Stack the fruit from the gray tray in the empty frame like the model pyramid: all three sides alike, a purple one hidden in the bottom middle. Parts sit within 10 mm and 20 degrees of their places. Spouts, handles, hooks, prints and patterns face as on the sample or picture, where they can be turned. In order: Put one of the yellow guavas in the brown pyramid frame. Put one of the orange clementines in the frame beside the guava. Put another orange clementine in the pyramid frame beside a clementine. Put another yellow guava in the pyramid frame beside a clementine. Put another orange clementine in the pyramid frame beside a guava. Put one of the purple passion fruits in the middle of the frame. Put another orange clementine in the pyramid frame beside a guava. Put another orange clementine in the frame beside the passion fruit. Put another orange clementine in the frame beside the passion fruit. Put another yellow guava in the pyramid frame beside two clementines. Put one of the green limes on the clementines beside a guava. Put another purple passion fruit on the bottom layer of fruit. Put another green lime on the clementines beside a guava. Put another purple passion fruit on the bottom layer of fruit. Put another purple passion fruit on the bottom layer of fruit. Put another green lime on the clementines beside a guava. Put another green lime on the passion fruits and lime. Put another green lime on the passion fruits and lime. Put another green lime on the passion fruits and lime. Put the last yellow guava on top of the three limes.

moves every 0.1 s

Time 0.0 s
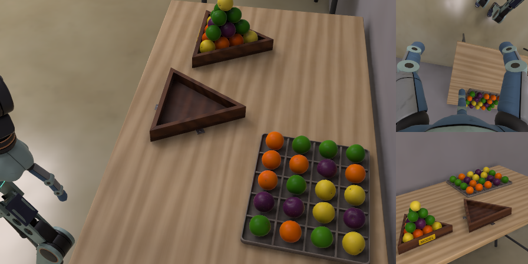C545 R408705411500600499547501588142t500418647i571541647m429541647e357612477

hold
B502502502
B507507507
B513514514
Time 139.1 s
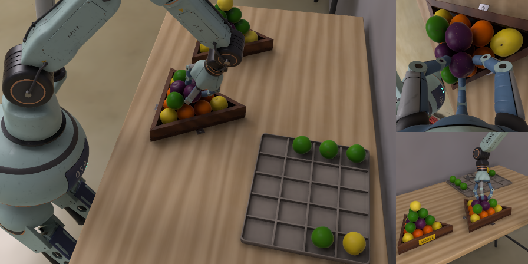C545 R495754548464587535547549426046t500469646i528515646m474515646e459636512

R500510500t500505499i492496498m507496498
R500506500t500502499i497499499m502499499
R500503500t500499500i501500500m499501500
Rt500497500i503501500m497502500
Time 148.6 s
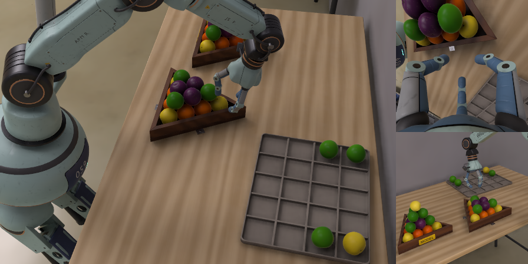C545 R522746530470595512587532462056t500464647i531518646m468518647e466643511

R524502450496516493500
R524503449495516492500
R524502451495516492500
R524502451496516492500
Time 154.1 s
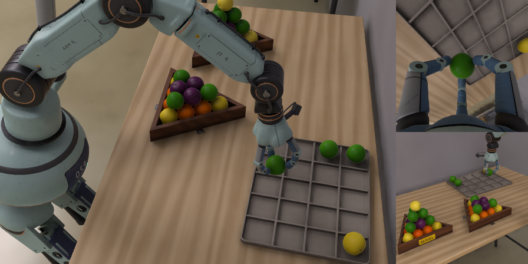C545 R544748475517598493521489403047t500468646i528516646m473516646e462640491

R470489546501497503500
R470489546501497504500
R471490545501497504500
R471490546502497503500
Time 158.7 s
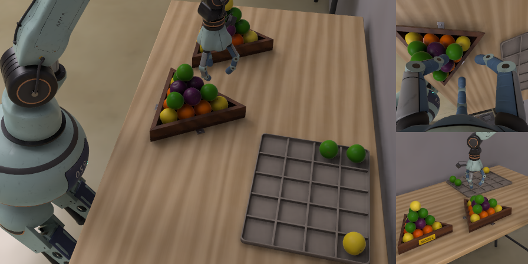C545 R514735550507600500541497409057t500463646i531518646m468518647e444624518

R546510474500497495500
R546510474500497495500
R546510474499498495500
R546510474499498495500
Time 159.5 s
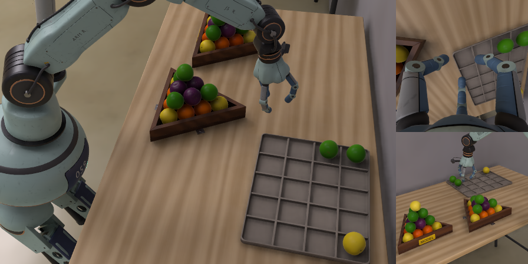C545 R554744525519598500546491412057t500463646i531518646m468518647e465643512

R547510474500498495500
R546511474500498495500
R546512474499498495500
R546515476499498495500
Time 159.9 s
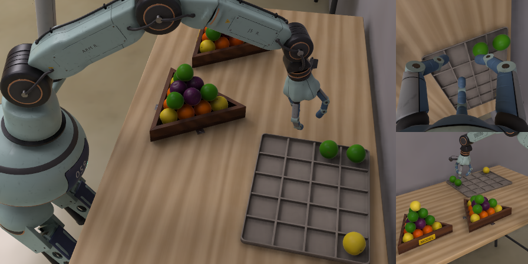C545 R574748513525597500548487413057t500463646i531518646m468518647e476659508

R542519479500498496500
R530522485500499497500
R519523492
R508514497
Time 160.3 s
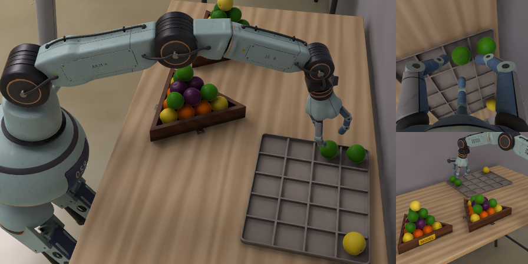C545 R587757506528596500549486414057t500463646i531518646m468518647e484679505

hold
R500500500
hold
hold
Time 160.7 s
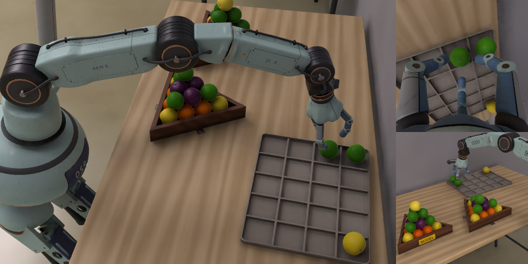C545 R588758505528596500549485414057t500463646i531518646m468518647e485680505

hold
R502507500
R503515500
R504521500
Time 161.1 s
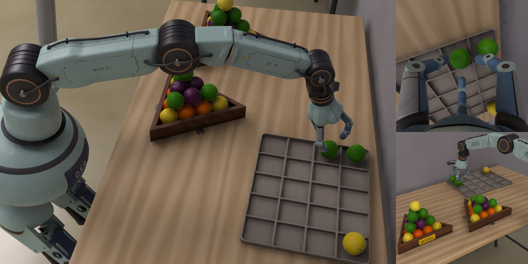C545 R588761505528596500549485414057t500463646i531518646m468518647e485683505

R504521500
R503516500
R502511500t500505500i496498500m504498500
R501507500
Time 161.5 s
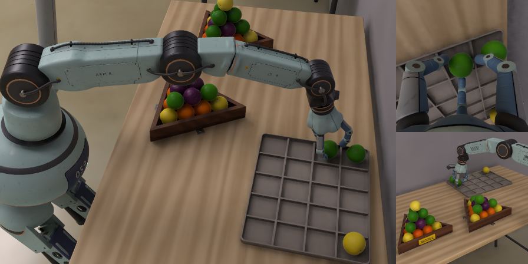C545 R590769505528596500549485414055t500464646i531518646m469518647e486691505

Ri496498500m504498500
R500501500t500501500i501500500m501500500
Rt500503499i496497499m505497499
Rt500507498i492495497m509494497
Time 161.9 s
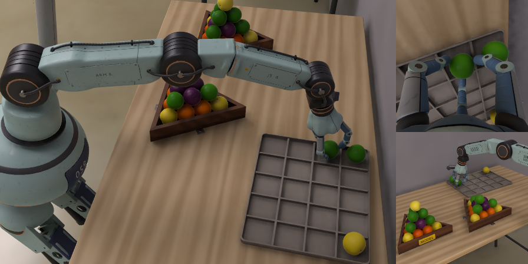C545 R590769505529596500549485414051t500467647i529517646m471517647e487691505

Rt500509497i488493496m512493496
Rm511493496
hold
hold
R500498501i490495497
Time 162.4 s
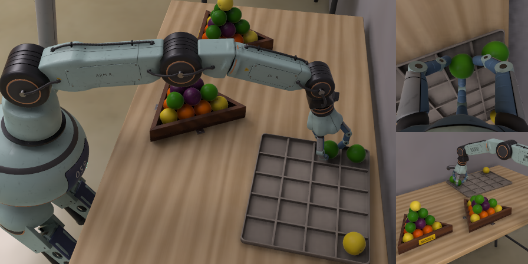C545 R590770505529596500549485414047t500468646i527516646m472516646e487691505

R500495501
R499490500
R498485500
R493479502
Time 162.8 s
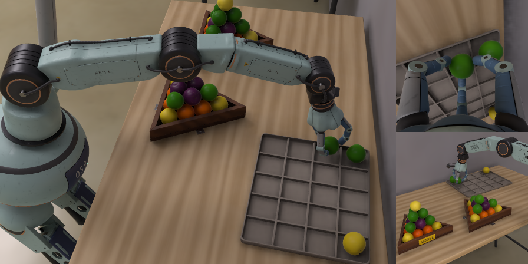C545 R589765506529596500549485414047t500468646i527516646m472516646e486688505

R485477506
R475475510500499502500
R467476513500497503500
R460479516500496504500
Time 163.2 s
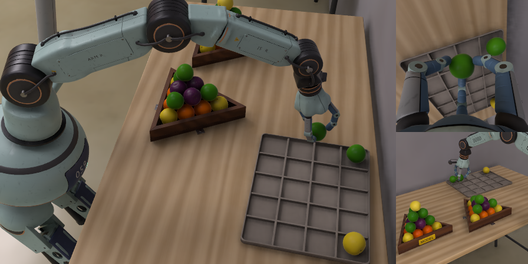C545 R578755511527596500552486416047t500468646i527516646m472516646e480667506

R454482519499496504500
R452485520499496505500
R452486520499495505500
R452486520499495505500
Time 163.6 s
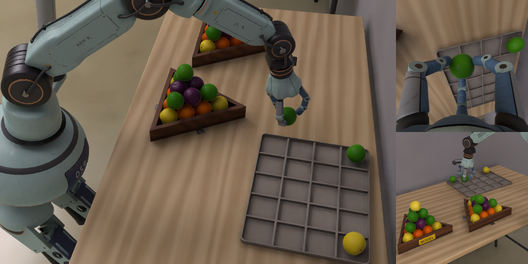C545 R557748520521598501558488420047t500468646i527516646m472516646e469647509

R451486520500496505500
R451486520500496506500
R452486520499495506500
R452486521499495505500
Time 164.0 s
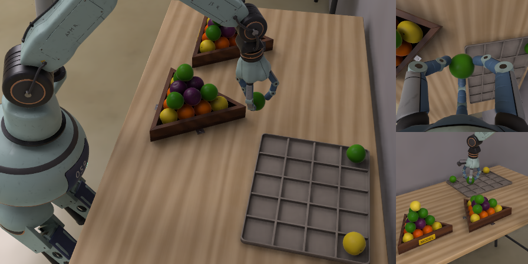C545 R536742529515599501564491424047t500468646i527516646m472516646e457634512

R453486520499496505500
R452486520499496505500
R452486520500496505500
R452486521500495505500
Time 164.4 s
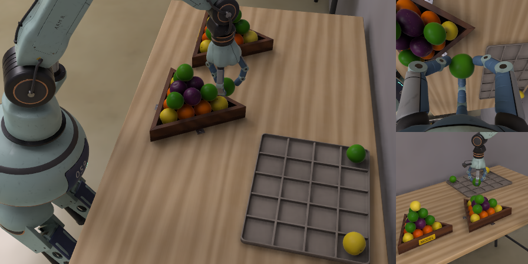C545 R515736538509600501570495428047t500468646i527516646m472516646e444624514

R452486521499495505500
R453488520499496505500
R454490520500496505500
R459495518500497504500
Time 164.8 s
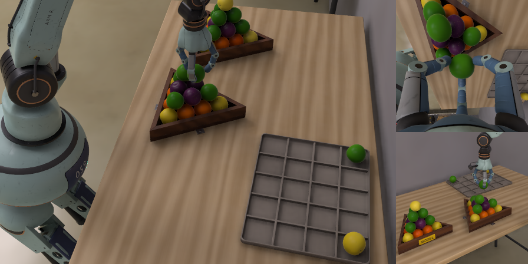C545 R495731547503600500574498433047t500468646i527516646m472516646e432617514

R465501515500498503500
R478509510
R490513505
R498509502
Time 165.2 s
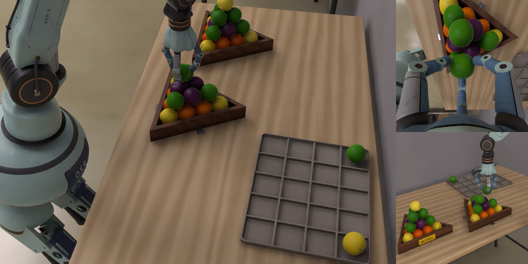C545 R486735551501600500575499434047t500468646i527516646m472516646e429616514

R500503501
R500500500
hold
hold
R500507500
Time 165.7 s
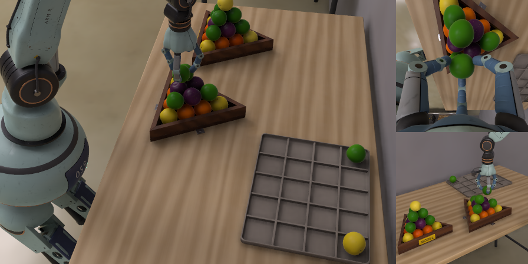C545 R487735551501600501575500434047t500468646i527516646m472516646e429616515

R500514500
R500517499
R500517499499500500500
R500513499
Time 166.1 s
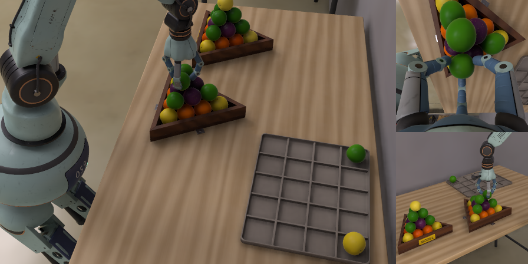C545 R487743551501600500575499434047t500468646i527516646m472516646e433618517

R500510500t500506499i493496498m508495498
R500506500t500502499i498499499m503498499
Rt500499500i501501500m499501500
R500501500t500497500i503502500m497502500
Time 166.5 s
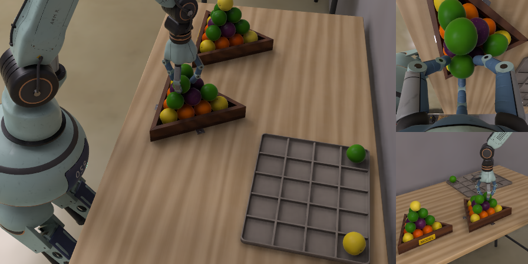C545 R487745551501600500575499434050t500467646i528517646m471517647e435619518

Ri502501500
hold
hold
R500491500t500499500i501500500
R503481499
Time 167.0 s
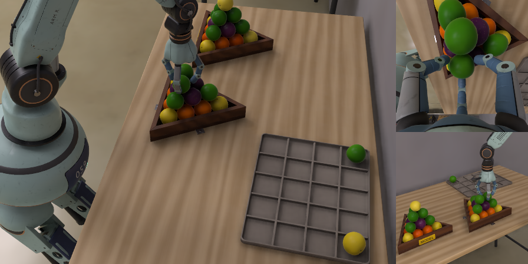C545 R487744551501600500575499434054t500465646i530518646m469518647e434619517

R512474495500500499500t500498500i502501500
R524472490501501498500
R537481485501503496500
R546493481501504493500
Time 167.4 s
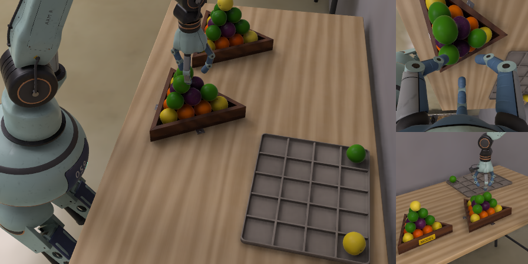C545 R496733547504600501574497432057t500463646i532518646m469518647e432617514

R549502480501504492500
R549506480501504491500
R549509479501504491500
R549510479501504491500
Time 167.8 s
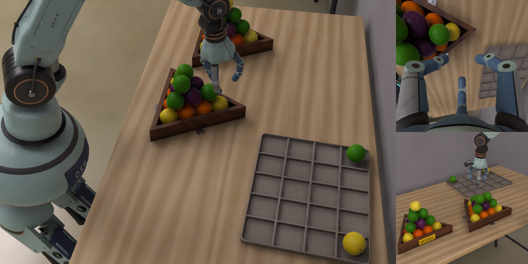C545 R518735537516599502569490428057t500463646i532518646m469518647e441622513

R550509480501504491500
R549509480501505490500
R549509480501505490500
R549509480502504491500
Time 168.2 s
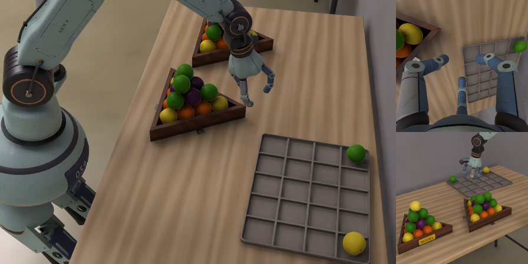C545 R539739528528596502562483423057t500463646i532518646m469518647e451629511

R550509480502504491500
R549509480501504490500
R550510480501504490500
R549510481501504491500
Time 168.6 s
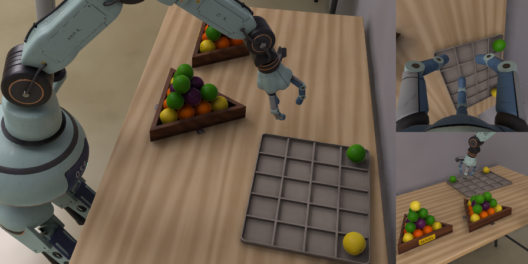C545 R560742518540592502555477419057t500463646i532518646m469518647e462638508

R550510480501505491500
R550509481502505490500
R550510481502504490500
R549511481501504491500
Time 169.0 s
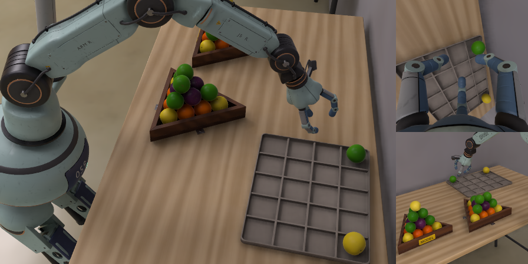C545 R582746509551586500546473416057t500463646i532518646m469518647e472652505

R548515482501504492500
R546519484501503493500
R534521489
R521520495500501497500
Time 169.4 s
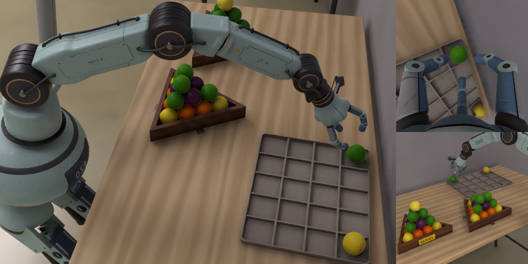C545 R600754502558582499540470413057t500463646i532518646m469518647e482672503

R509513499
R503505500500500499500
hold
hold
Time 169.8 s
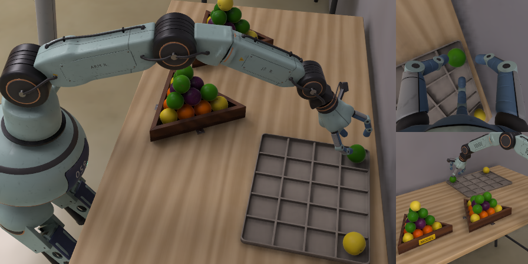C545 R603757501559581499539470413057t500463646i532518646m469518647e484677503

hold
R503509500
R506517500
R508523500
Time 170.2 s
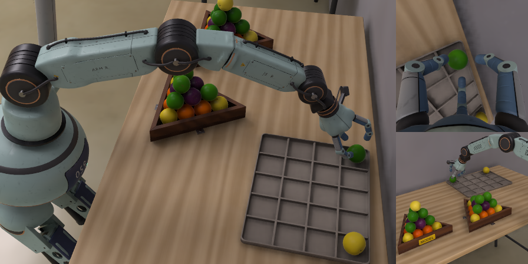C545 R604761501559581499539470413057t500463646i532518646m469518647e485681503

R508523500
R506520500
R504513500500500499500t500504500i497498500m504498500
R502508500
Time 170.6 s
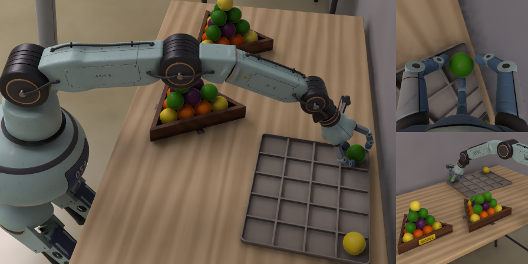C545 R607769501559580499539469413054t500465646i531518646m470517647e486691503

R502503500t500504500m504498500
Rt500504500i497498500m504498500
Rt500499500i497498500m500499500
Rt500501500m503498499
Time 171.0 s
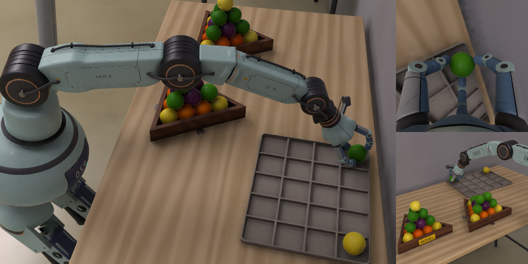C545 R607769501560580499539469413050t500467646i529517646m472516647e487692503

Rt500505498i493496498m507495497
Rt500509498i490495497m512494496
hold
Rt500508498i490495497m510495497
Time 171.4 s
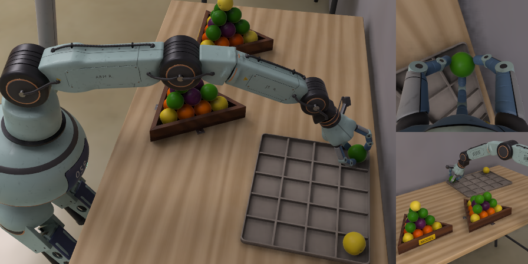C545 R607769501560580499539469413046t500469646i528516646m474515646e487692503

R500498500m509494497
R500495500
R499489500
R496485501
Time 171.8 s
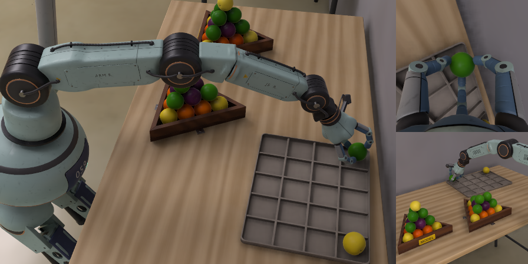C545 R607766501560580499539469413046t500469646i528516646m474515646e486690503

R491478504500499501500
R484475507500498502500
R474474511500496505500
R465477516500493509500
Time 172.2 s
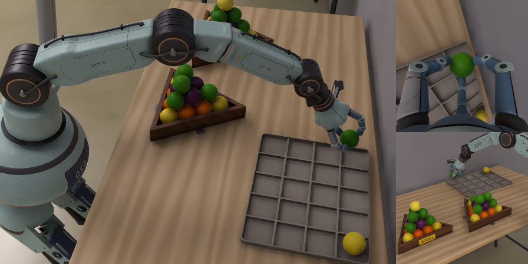C545 R598756505556583501545471415046t500469646i528516646m474515646e483674504

R458479520500489512500
R453482522500487514500
R452484522500487515500
R452484523500488515500
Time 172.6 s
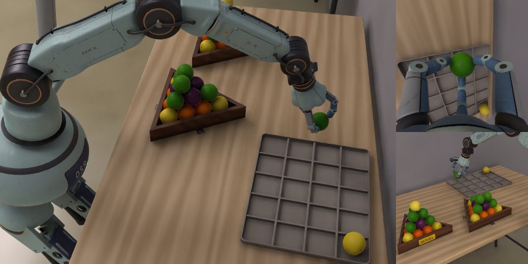C545 R578749515538592509564482425046t500469646i528516646m474515646e475657505

R452485523500487515500
R452486523501487515500
R453486523501487515500i491494497m510496497
R452485524500487516500
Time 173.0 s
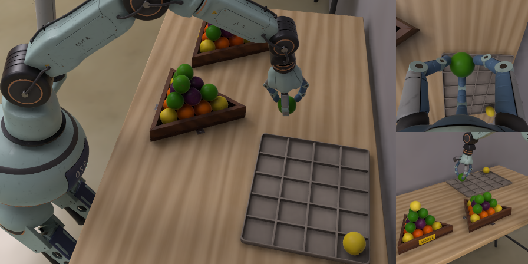C545 R557743525515598515579497438046t500469646i528516646m474515646e469647508

R451485525500487516500
R451486525500487515500
R452486524500487515500
R452486525500487515500
